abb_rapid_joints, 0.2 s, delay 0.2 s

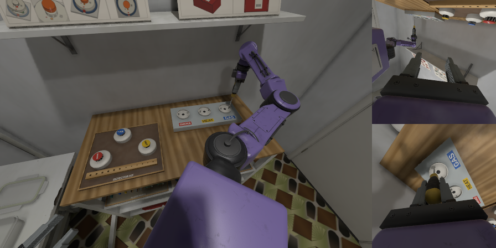R joints 88 120 103 66 -50 -124 -22, 122 -799 209, 0 -1 -100, -19 98 -1, 30. L joints 80 74 76 122 14 -47 -102, 396 81 193, 0 -100 -6, 100 0 -1, 60. Torso joints 801. Base. Head -62 49. Camera 86 -69 644, 30 -58 -76, -89 -46 0
T_ROB_R: MoveAbsJ [88.0,119.6,102.9,65.6,-50.5,-124.2,-21.5], vmax, fine, tool0;
T_ROB_R: g_MoveTo 30.1;
T_ROB_L: MoveAbsJ [79.6,73.6,75.9,121.9,14.0,-47.4,-102.4], vmax, fine, tool0;
T_ROB_L: g_MoveTo 60.4;
Set_torso [801.4];
Set_base [0.0,0.0,0.0];
Set_head [-62.5,49.1];

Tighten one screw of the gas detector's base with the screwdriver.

T_ROB_R: MoveAbsJ [74.2,120.9,104.0,65.1,-44.8,-114.6,32.1], vmax, fine, tool0;
T_ROB_R: g_MoveTo 20.5;
T_ROB_L: MoveAbsJ [79.5,73.3,75.9,121.7,14.0,-47.3,-102.6], vmax, fine, tool0;
Set_torso [803.1];
